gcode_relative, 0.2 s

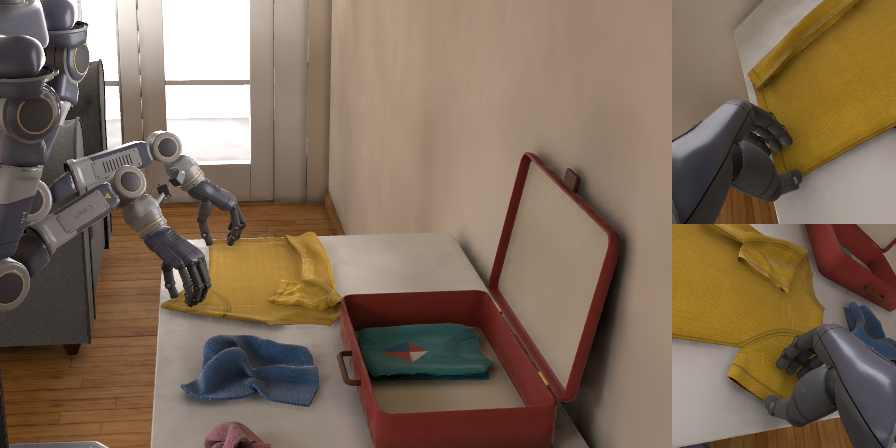R 335 -100 16, 0 1 -100, 90 -44 0, 34, tips 16 22 125, 21 71 125, 4 71 125, -12 72 122, -28 74 110. L 399 185 16, 0 0 -100, -100 -3 0, 30, tips 15 -24 124, 21 -69 125, 4 -69 125, -13 -70 121, -28 -72 109. Base. Camera 420 -1970 858, 10 93 -35, 99 -10 2

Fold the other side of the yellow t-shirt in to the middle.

T1 G91 G1 X0.0 Y0.0 Z0.0 A0.0 B0.0 C0.0 S34.1
T2 G91 G1 X0.2 Y-0.7 Z0.6 A0.2 B0.0 C-0.1 S29.9
T2 M100 (middle) 0.0 1.1 -0.2
